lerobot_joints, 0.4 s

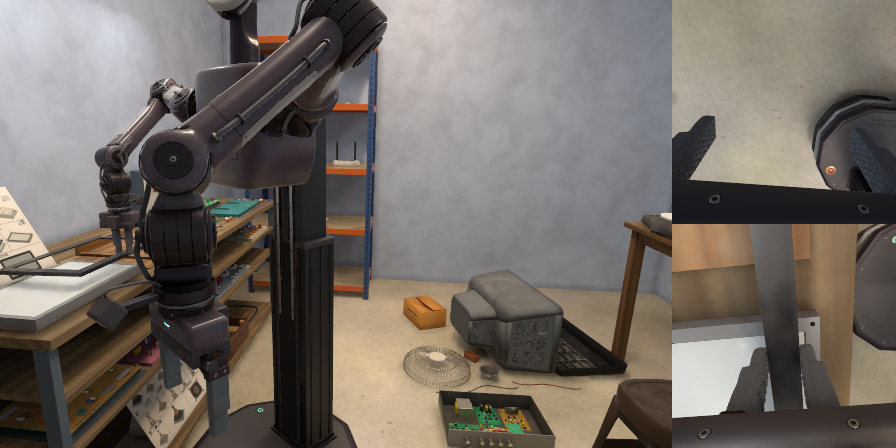R joints 45 109 -88 122 -48 -6 63, 225 -451 844, 0 4 -100, -61 79 3, 25. L joints -49 122 13 95 -48 17 119, 439 455 897, 0 0 -100, 0 -100 0, 110. Torso joints 763. Base. Camera 634 899 1223, -68 -69 -23, -71 70 1
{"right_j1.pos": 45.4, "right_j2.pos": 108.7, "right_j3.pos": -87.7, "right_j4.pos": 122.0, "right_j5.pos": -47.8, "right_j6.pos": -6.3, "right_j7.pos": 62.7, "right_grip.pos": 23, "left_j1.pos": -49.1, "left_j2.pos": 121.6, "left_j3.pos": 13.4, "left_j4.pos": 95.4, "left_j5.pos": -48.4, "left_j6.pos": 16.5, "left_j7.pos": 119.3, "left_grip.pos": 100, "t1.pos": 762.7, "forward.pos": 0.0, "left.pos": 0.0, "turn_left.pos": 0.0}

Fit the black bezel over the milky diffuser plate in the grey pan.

{"right_j1.pos": 48.4, "right_j2.pos": 92.6, "right_j3.pos": -79.2, "right_j4.pos": 121.6, "right_j5.pos": -60.8, "right_j6.pos": -11.6, "right_j7.pos": 77.8, "right_grip.pos": 0, "left_j1.pos": -49.1, "left_j2.pos": 121.5, "left_j3.pos": 13.4, "left_j4.pos": 95.5, "left_j5.pos": -48.4, "left_j6.pos": 16.5, "left_j7.pos": 119.2, "left_grip.pos": 100, "t1.pos": 762.7, "forward.pos": 0.0, "left.pos": 0.1, "turn_left.pos": 0.0}
